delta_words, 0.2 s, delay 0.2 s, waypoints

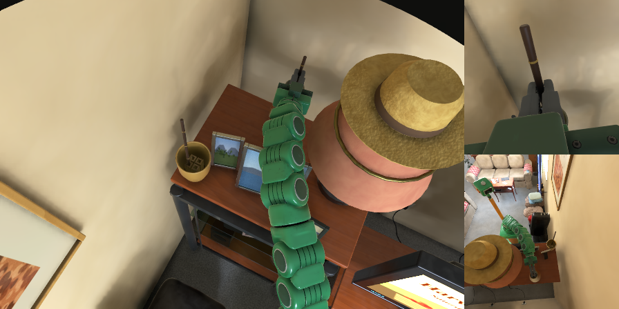R 230 898 638, 29 21 93, 96 0 -29, 8. Camera 1193, 4 92 40, 100 -4 0

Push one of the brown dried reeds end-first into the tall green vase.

R down 9 away 1 tipnear 1 close 2
